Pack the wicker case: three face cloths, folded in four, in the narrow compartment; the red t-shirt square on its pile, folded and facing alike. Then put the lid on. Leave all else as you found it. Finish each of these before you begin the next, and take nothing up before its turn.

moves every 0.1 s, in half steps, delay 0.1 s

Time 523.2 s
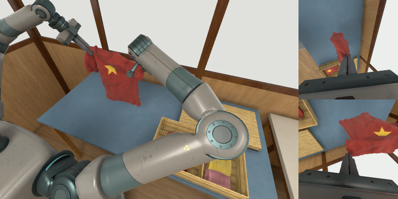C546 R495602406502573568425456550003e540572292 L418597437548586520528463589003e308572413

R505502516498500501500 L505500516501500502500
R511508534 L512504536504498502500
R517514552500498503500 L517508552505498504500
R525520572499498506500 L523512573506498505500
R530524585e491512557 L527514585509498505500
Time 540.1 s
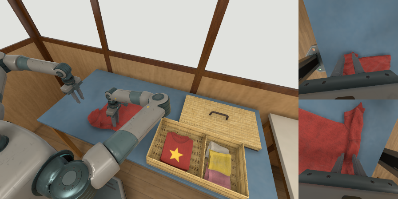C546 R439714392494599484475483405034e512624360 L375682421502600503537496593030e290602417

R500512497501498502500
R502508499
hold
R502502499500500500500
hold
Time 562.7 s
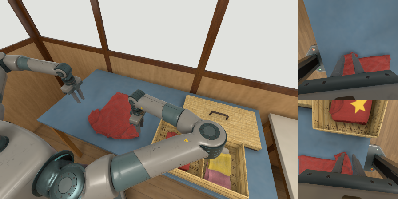C546 R486682363500600500463500407031e547603305 L376682421502600503537496593030e291602417

R497504502502484499500 L529502511502488499500
R494506505504478499500 L539504515503482498500
R493508508504472499500 L550504519505478496500
R493510508504468499500 L560506522505474496500
R492512509503464498500 L568508526506472495500
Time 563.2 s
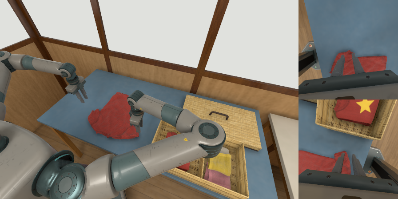C546 R486683364501600502475502403031e547604306 L382683424502600505528495596030e297602420

R492514509505460496500 L575510528506468495500e575500523
R490516510505458496500 L579510530506466495500e580502522
R489516511506454495500 L586510533506464495500e586500520
R489518511504452495500e495502519 L588512533507462492500
R487518513505452494500 L594512534507462492500
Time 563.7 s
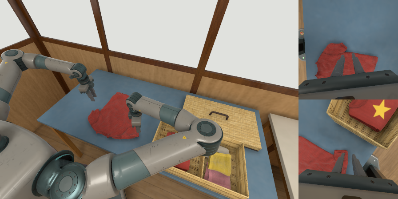C546 R484687367502600506507506400031e546606309 L400685431504599510502490599030e316602425

R488518514505452494500 L595514535505460491500
R487518513505452494500 L597514534505460491500
R487520513504452495500 L596516532505460491500
R486520511502452493500 L597514531505460491500
R489520511502454493500 L596514530504460489500e591520500
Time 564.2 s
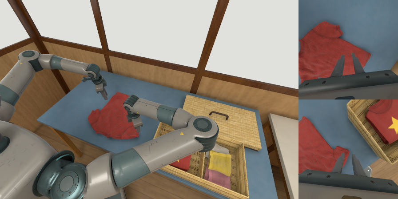C546 R482691369504599510539507408031e545607313 L419689438505599514475488596030e332605427

R487520510502458493500 L592516528504462489500e589520497
R487520510502460493500 L590516525504464489500e586520494
R489520509501464494500 L584518521503466490500e584522491
R488520507502468496500 L579518517501468492500
R489520506500472497500 L574516514501470492500
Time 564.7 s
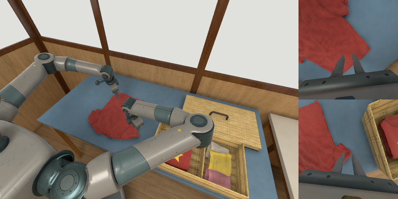C546 R479696372505599512568506427031e544609318 L440693445507598518447488584030e354610426

R488520504500476497500 L571516511500472493500
R491520505499478496500 L572520508500472493500
R491522505499478496500 L575526505500472493500
R490526503498478497500 L578530503500470493500
R490528503499478498500 L580534502500470493500
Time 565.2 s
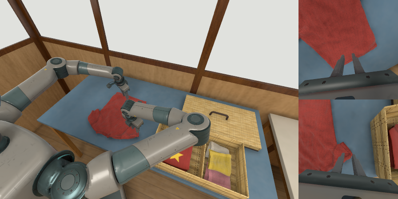C546 R478701373505599513580504440031e543612321 L457698447508598519429492570030e370616422

R490530503499480498500e493512518 L580536502498470494500e593536464
R490530503500480497500 L578538500498472494500
R491530505500482497500 L576536500500472493500
R490528503500482497500 L573536500501472494500
R490526503499484498500 L569534498501474494500
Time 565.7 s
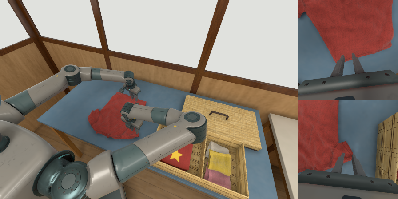C546 R476708374505599513588502452031e541615324 L474706447507598519416496554030e389624413

R491524502499486498500 L563532497501478494500
R492522503499488498500 L553528497501482494500
R494518502500490497500 L542524498499484496500
R494512502 L532516498500488497500
R494508499502496499500 L520512497500492497500
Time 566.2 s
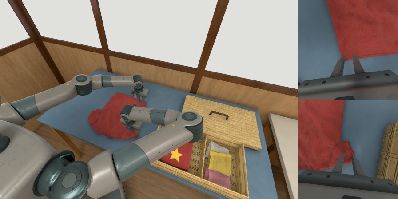C546 R475713375505599513592500461031e540617327 L486713447507598519408499540030e405631401

R496502498500498500500
hold
hold
hold
hold
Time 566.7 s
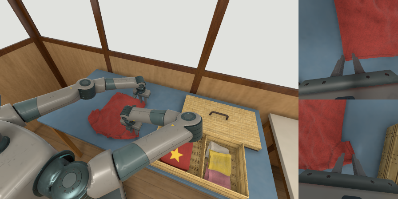C546 R475714375505599513593500462031e540618327 L489714447508598519407500538030e407632398

hold
hold
hold
L492496499
hold
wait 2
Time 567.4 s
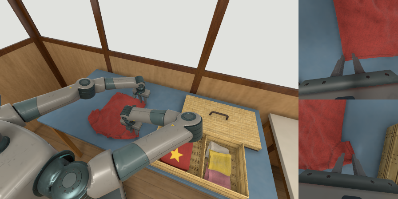C546 R475714375505599513593500462031e540618327 L488714448508598519407500538030e406632399

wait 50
R497504500 L495502496
R497510500 L495508496
R497516500 L496514495
R499520498 L498518497
R499520498 L498518497
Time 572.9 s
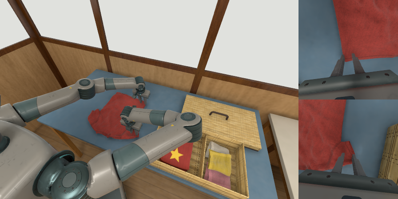C546 R475716375505599513593500462031e540619327 L488716447508598519407500538030e407634398

R498518497 L496514498
L496508498
R497504500500500500497 L496502498500500500497
hold
hold
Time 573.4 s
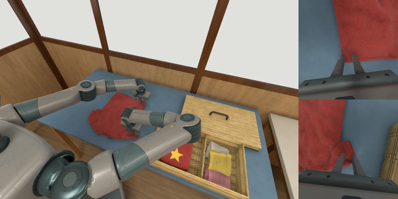C546 R475719375505599513593500462028e540621327 L488718447508598519407500538027e408635397

hold
hold
hold
R499500498502500499497 L496498495502500499496
hold
R497502500500500500496 L496498498
